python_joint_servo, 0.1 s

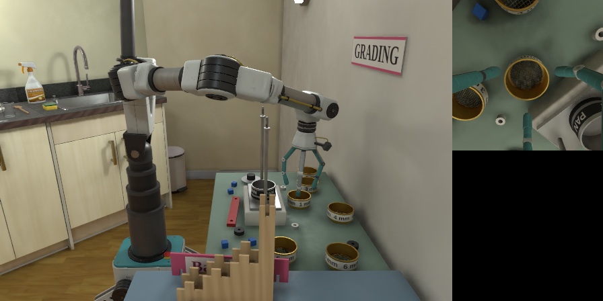R joints 104 43 -119 75 -75 73 14, 612 -256 67, -5 1 -100, -97 -23 5, 92, tips 0 -53 199, 46 26 199, -46 26 199. Torso joints 300. Base. Camera 355 -1303 569, 0 95 -33, 100 -1 -2
arm.servo_j([1.816, 0.750, -2.078, 1.313, -1.315, 1.272, 0.252])
arm.gripper.move(0.092)
arm.move_thumb(0.000, -0.053, 0.199)
arm.move_index(0.046, 0.026, 0.199)
arm.move_middle(-0.046, 0.026, 0.199)
torso.move(0.300)
base.move(0.000, 0.000, 0.000)

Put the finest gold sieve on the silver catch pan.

arm.servo_j([1.807, 0.746, -2.081, 1.307, -1.319, 1.265, 0.255])
arm.gripper.move(0.093)
